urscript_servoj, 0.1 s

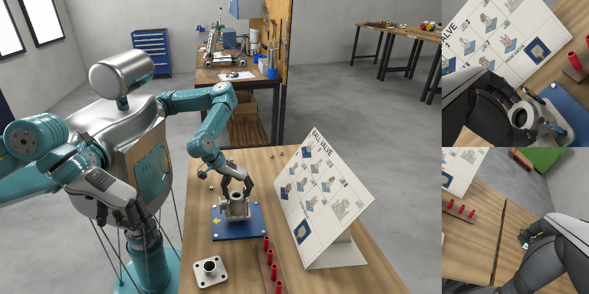R joints 44 109 0 114 107 -82 23, 373 -427 359, 0 0 -100, 100 0 0, 72, tips 15 -12 123, 15 105 124, 6 43 74. L joints 111 1 -103 98 68 -94 119, 479 -30 132, 1 0 -100, -93 -36 0, 45, tips 15 -16 125, 21 -76 125, 4 -76 125. Torso joints 287. Base. Camera 675 -712 740, -29 81 -51, 95 31 -5
servoj([0.7739, 1.8948, -0.0023, 1.9962, 1.8622, -1.4235, 0.4049]) # right
rq_move(65) # right
set_thumb([0.015, -0.012, 0.123]) # right
set_index([0.015, 0.105, 0.124]) # right
set_middle([0.006, 0.043, 0.074]) # right
servoj([1.9391, 0.0233, -1.7908, 1.7175, 1.1882, -1.6330, 2.0684]) # left
rq_move(135) # left
set_thumb([0.015, -0.016, 0.125]) # left
set_index([0.021, -0.076, 0.125]) # left
set_middle([0.004, -0.076, 0.125]) # left
set_torso([0.287])
set_base([0.000, 0.000, 0.0000])

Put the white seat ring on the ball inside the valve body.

rq_move(64) # right
set_index([0.015, 0.106, 0.124]) # right
rq_move(172) # left
set_thumb([0.015, -0.017, 0.125]) # left
set_index([0.021, -0.075, 0.124]) # left
set_base([0.000, 0.000, 0.0001])
